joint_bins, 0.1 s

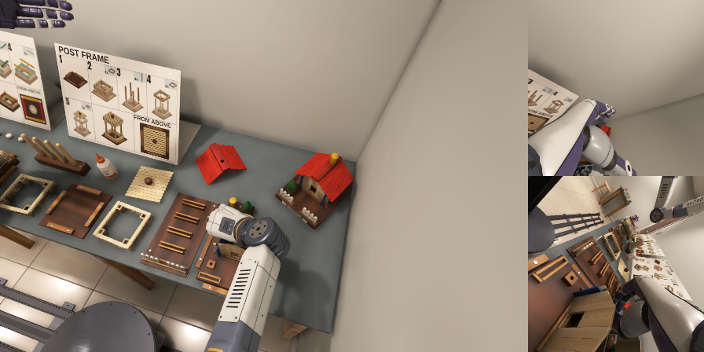R joints 36 55 -49 77 116 -64 -118, 540 -297 70, 38 23 -90, -28 95 13, 13, tips 14 32 124, 24 59 126, 6 60 126, -10 41 61, -22 40 55. L joints 51 25 -20 123 52 -71 119, 547 37 542, 18 -98 1, -93 -17 33, 96, tips 15 12 123, 21 -106 124, 4 -106 125, -13 -107 122, -28 -104 102. Torso joints 770. Base. Camera 328 -521 766, 49 26 -83, 51 -86 3

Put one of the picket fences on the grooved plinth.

128 128 128 128 128 128 128 43 128 128 128 128 128 128 128 128 128 128 128 129 128 128 128 128 128 128 128 128 128 128 255 128 128 128 128 128 128 128 128 128 128 128 128 128 128 128 128 128 128 128
